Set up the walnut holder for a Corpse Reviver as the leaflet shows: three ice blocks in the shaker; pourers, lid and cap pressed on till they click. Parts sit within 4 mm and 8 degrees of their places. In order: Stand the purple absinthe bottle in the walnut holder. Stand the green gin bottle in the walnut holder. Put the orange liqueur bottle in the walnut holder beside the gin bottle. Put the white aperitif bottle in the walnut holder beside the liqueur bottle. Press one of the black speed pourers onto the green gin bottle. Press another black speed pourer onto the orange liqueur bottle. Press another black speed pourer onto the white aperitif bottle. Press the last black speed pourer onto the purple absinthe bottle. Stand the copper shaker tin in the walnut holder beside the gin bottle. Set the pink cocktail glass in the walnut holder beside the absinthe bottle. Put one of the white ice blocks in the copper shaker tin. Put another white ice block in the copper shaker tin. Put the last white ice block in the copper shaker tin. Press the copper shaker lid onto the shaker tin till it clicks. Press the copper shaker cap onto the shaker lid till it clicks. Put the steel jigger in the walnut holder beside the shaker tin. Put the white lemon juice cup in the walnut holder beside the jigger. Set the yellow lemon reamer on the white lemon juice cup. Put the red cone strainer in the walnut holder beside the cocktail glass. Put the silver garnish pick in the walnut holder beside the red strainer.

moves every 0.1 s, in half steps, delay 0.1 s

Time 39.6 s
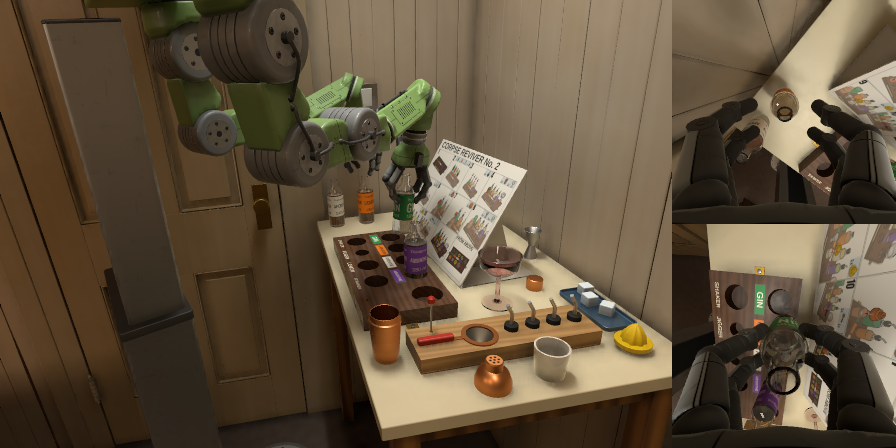C521 R536594526484598512595511529032t519477645i518524646m482526646r482474646e502536453 L517588588511598513575500433060t518538647i518462647m482462647r482538647e455537525

R470514543503496500500
R488506518
hold
hold
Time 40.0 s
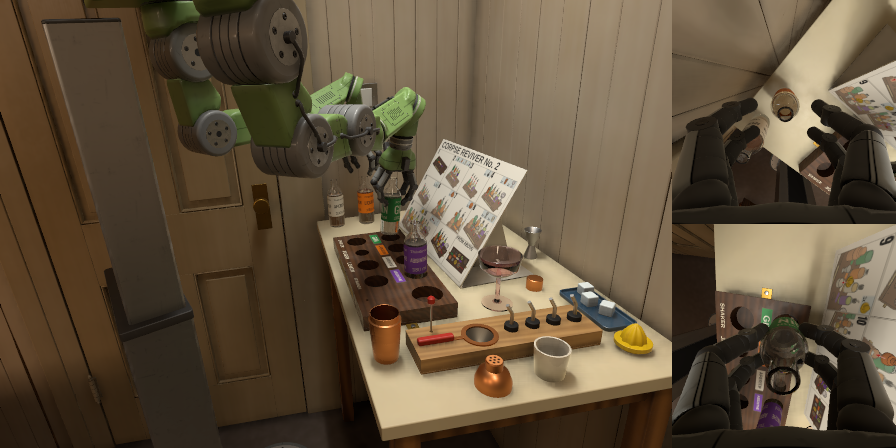C521 R532597532484598513594511531032t519477645i518524646m482526646r482474646e502536457 L516588588512598513575500433060t518538647i518462647m482462647r482538647e455537525

hold
hold
R497496497
R497500497e503490503 Le503488503
R497510495499500502500
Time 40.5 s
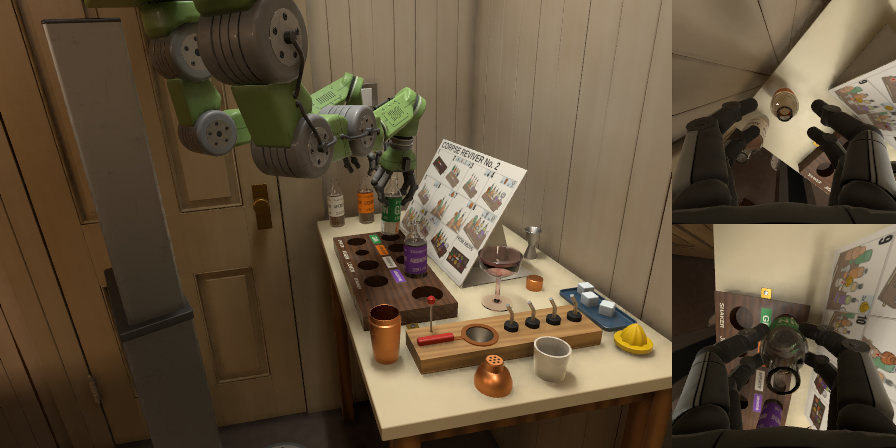C521 R532597532484598513594511531032t519477645i518524646m482526646r482474646e501535457 L517588588511598513575500433060t518538647i518462647m482462647r482538647e455536525

R496514492
R498514493
R501504498
R506502499
